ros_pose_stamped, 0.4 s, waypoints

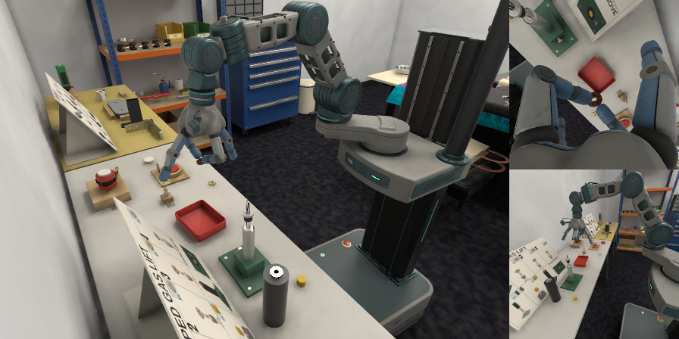R 661 -44 1002, 12 4 -99, 28 -96 -1, 16, tips 0 -17 127, 104 0 153, 0 18 127, -103 0 153. Base. Camera 851 593 1403, -40 -75 -54, -88 47 0
pose: {position: {x: 0.6611, y: -0.0442, z: 1.0021}, orientation: {x: -0.988, y: -0.139, z: -0.063, w: 0.013}}
gripper: {position: 0.0161}
thumb: {thumb_x: 0.0000, thumb_y: -0.0170, thumb_z: 0.1268}
index: {index_x: 0.1040, index_y: 0.0000, index_z: 0.1526}
middle: {middle_x: 0.0000, middle_y: 0.0180, middle_z: 0.1274}
ring: {ring_x: -0.1027, ring_y: 0.0000, ring_z: 0.1531}
base: {forward: 0.0000, left: 0.0000, turn_left: 0.000}

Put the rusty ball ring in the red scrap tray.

pose: {position: {x: 0.6674, y: -0.0779, z: 0.9160}, orientation: {x: -0.993, y: -0.119, z: -0.023, w: 0.003}}
gripper: {position: 0.0011}
thumb: {thumb_x: 0.0000, thumb_y: -0.0155, thumb_z: 0.1258}
index: {index_x: 0.1048, index_y: 0.0000, index_z: 0.1521}
middle: {middle_x: 0.0000, middle_y: 0.0161, middle_z: 0.1255}
ring: {ring_x: -0.1047, ring_y: 0.0000, ring_z: 0.1524}
base: {forward: 0.0001, left: 0.0000, turn_left: 0.000}
